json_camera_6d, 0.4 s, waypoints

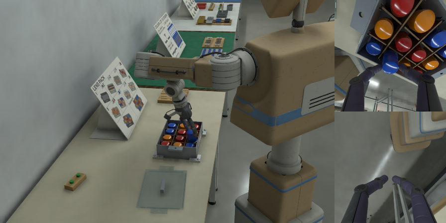R 594 6 1755, 3 89 46, -95 17 -26, 8, tips 0 -13 146, 0 12 146. L 104 87 1647, 32 79 52, -44 -36 82, 37, tips 0 28 146, 0 -26 147. Base. Camera 933, -4 -89 -46
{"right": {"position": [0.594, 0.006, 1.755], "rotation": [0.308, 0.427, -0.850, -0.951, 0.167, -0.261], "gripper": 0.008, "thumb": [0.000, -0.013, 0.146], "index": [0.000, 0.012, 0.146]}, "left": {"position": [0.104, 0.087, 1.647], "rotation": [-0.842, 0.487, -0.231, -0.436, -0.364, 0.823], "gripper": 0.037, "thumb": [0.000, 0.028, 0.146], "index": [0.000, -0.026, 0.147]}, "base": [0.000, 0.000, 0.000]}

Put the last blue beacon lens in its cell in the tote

{"right": {"position": [0.594, 0.006, 1.755], "rotation": [0.308, 0.428, -0.850, -0.951, 0.168, -0.260], "gripper": 0.008, "thumb": [0.000, -0.013, 0.146], "index": [0.000, 0.012, 0.147]}, "left": {"position": [0.107, 0.115, 1.661], "rotation": [-0.843, 0.486, -0.232, -0.438, -0.368, 0.820], "gripper": 0.033, "thumb": [0.000, 0.026, 0.145], "index": [0.000, -0.024, 0.146]}, "base": [0.000, 0.000, 0.000]}
